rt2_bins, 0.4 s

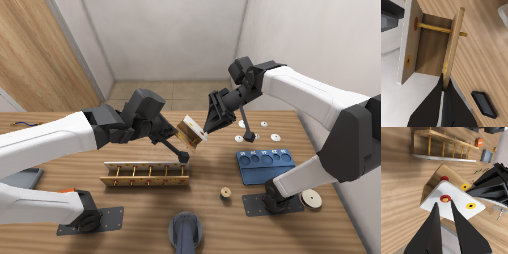R 257 -95 177, -3 77 -64, -26 61 75, 20. L 269 12 165, 63 -37 -68, -28 71 -65, 5. Camera -85 -7 639, 61 -5 -79, -9 -100 0

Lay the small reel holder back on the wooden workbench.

0 154 92 135 105 129 119 188 139 127 109 137 166 148 255
